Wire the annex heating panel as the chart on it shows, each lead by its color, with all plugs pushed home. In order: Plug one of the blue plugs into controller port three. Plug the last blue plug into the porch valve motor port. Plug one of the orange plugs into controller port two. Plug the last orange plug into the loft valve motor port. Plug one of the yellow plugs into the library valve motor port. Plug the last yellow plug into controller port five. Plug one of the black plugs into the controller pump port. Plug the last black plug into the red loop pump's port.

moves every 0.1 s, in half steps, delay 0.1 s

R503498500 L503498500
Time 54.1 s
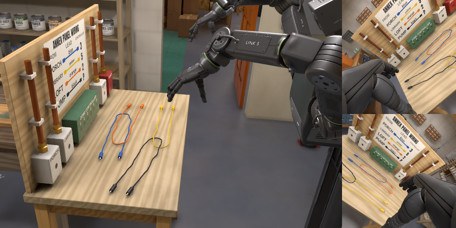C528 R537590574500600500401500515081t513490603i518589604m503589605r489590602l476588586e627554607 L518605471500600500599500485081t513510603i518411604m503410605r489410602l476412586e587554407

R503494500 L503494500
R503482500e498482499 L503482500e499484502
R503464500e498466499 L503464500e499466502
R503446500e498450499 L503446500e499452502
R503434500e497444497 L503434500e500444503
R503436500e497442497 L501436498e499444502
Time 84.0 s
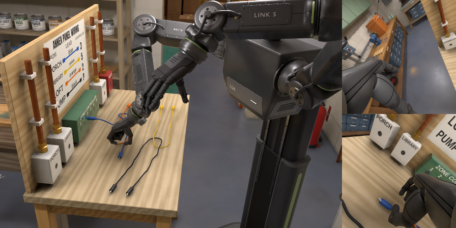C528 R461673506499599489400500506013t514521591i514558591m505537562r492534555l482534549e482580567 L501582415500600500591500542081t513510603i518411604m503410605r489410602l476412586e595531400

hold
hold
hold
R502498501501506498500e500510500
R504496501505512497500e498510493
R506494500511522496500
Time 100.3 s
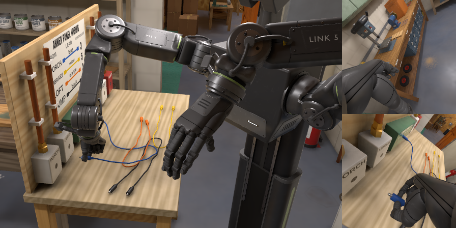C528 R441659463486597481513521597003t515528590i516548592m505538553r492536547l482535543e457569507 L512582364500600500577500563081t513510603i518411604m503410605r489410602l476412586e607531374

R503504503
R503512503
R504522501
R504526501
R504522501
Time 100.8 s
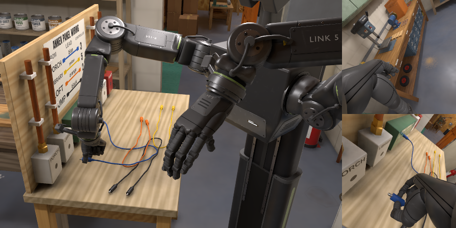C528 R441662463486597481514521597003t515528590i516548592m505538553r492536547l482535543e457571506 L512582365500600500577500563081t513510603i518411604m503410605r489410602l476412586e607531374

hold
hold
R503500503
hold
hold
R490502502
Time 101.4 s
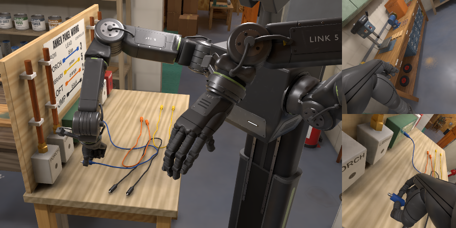C528 R442664463486597481514521597003t515528590i516548592m505538553r492536547l482535543e456572506 L512582365500600500577500563081t513510603i518411604m503410605r489410602l476412586e607531374

R476508503500498500500
R451518505502494501500t503518491i504481485
R431526507502490501500
R420526508502490501500
R423522508500490500500
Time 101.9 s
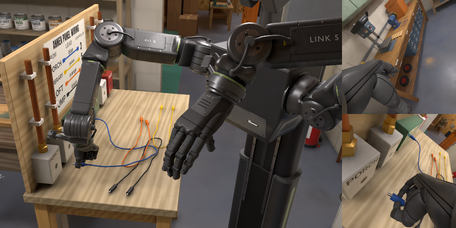C528 R432667464487597481510520597003t515528590i515548592m505538553r492536547l482535543e456575504 L512582365500600500577500563081t513510603i518411604m503410605r489410602l476412586e607531374

R438514508
R454508508
R474502506
hold
hold
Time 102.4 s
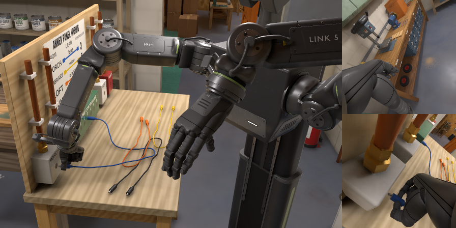C528 R423669465488597480507521598003t515528590i515548592m505538553r492536547l482535543e456578503 L512582365500600500577500563081t513510603i518411604m503410605r489410602l476412586e607531374

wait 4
R503498500
hold
hold
R500498500
R497498500501500498500
R494498500
R492498501
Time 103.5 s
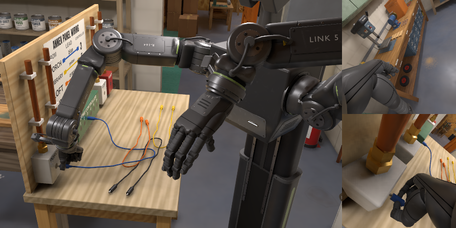C528 R422669465488597481507520598003t515528590i515548592m505538553r492536547l482535543e456579503 L512582365500600500577500563081t513510603i518411604m503410605r489410602l476412586e607531374

R490500502
R490500502
hold
hold
hold
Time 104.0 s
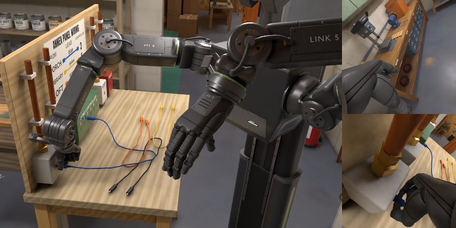C528 R421669465488597481507520598003t515528590i515548592m505538553r492536547l482535543e456579502 L513582365500600500577500563081t513510603i518411604m503410605r489410602l476412586e607531374

hold
R494498500
R492498501
R487498500
R487498500
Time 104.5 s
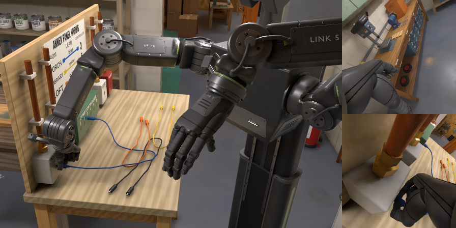C528 R420669465488597481507520598002t515528590i515548592m505538553r492536547l482535543e456580502 L513582365500600500577500563081t513510603i518411604m503410605r489410602l476412586e607531373

R484498500
R483498499
hold
hold
hold
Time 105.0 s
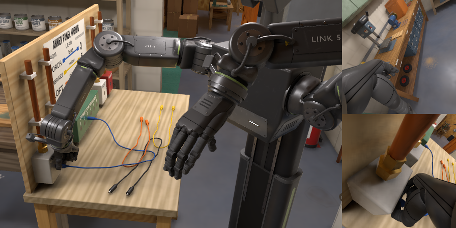C528 R419669465488598481507520598002t514529590i515549592m505538553r492536547l482535543e456580501 L513582365500600500578500563081t513510603i518411604m503410605r489410602l476412586e606531373

hold
hold
R498498499t502509496i502489493
R503496500500500500500t500500499i500499500
R504492501t500499500i499500500
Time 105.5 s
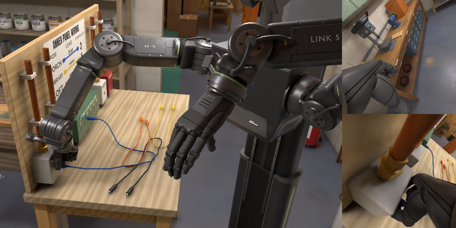C528 R419669465488597481507520598003t514529590i518550592m505538553r492536547l482535543e456580501 L513582365500600500578500563081t513510603i518411604m503410605r489410602l476412586e606531373

R509484502t500498500i497501499
R516474503500496500500t500498500i499501499
R523462504502490501500t500497500i500501499
R529458503503478503500t500494500i499507500m500499503r500500501l500499502
R530460502503468503500t500496500i499506500m500498506r500498505l501498503e505458515
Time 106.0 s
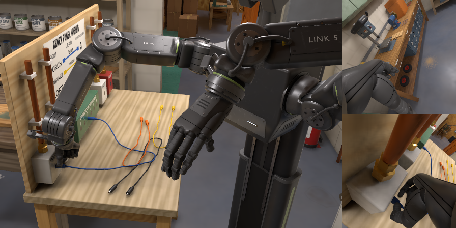C528 R421664465488598481502519598009t514524590i515553592m505538554r492536547l482535543e456576504 L512582365500600500577500563081t513510603i518411604m503410605r489410602l476412586e607531374

R531464500503458503500m500499506r500499504l501498505e505460515
R530466499505454504500m500500505
R530464499505452504500m500500504r500500502l500500503
R531464497505450504500
R531464497505450504500r500500502
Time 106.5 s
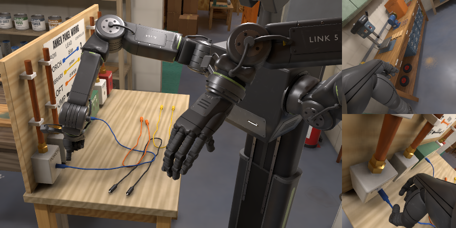C528 R427657465491598481472516595013t514522590i514557592m505536562r492534553l482533549e457568509 L512582365500600500577500563081t513510603i518411604m503410605r489410602l476412586e607531373

R533466499505450504500l500500501
R528464501503450505500r500500502
R524462502503450505500
R519460503503450505500
R515458507505450504500r500499501
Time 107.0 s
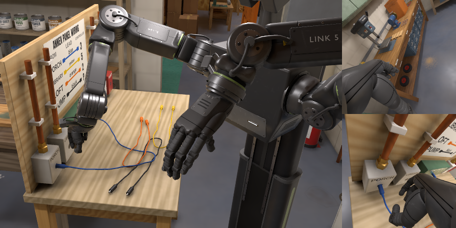C528 R432650465495598481440512579013t514522590i514557592m505536562r492534555l482533550e459562515 L512582365500600500577500563081t513510603i518411604m503410605r489410602l476412586e607531373

R512456508505450504500
R511456509505450504500
R511456509503450505500e515492557
R511456509503450505500e515502560
R509456508503450505500e515508565
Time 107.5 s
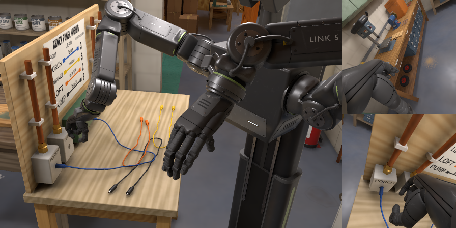C528 R434642466498598482416508554013t514522590i514557592m505536562r492533556l482533550e462559526 L512582365500600500578500563081t513510603i518411604m503410605r489410602l476412586e607531373

R509456508503450505500e517510564
R510456506505450504500e518512562
R512454508505450504500e521516565
R512454508503450505500e521530571
R512456508503450505500e519550571
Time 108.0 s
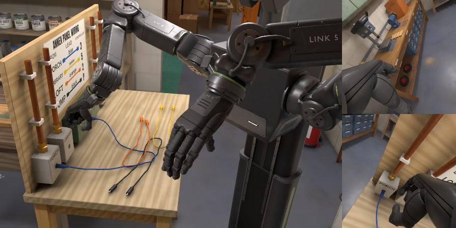C528 R436633467501599485403504522013t514522590i514557592m505536562r492533556l482533550e466562540 L512582365500600500577500563081t513510603i518411604m503410605r489410602l476412586e606531373

R511456509503450505500e520556567
R508456509503452505500e519562561
R508460509503456505500e520554554
R508466506502462504500e518542541
R506478505e512526526
